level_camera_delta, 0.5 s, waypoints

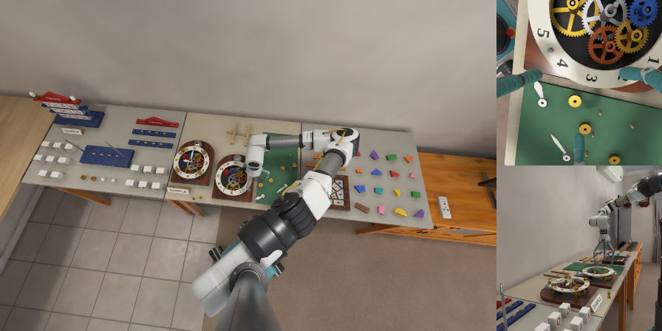R 24 1123 384, 0 100 -1, 39 1 92, 113, tips 0 -60 199, 56 32 199, -56 32 199. Base. Head -39 67. Camera 1228, 0 92 39, 100 0 0

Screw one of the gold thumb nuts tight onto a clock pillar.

R540534497501495500456t500524500i480488500m520488500 B500500500
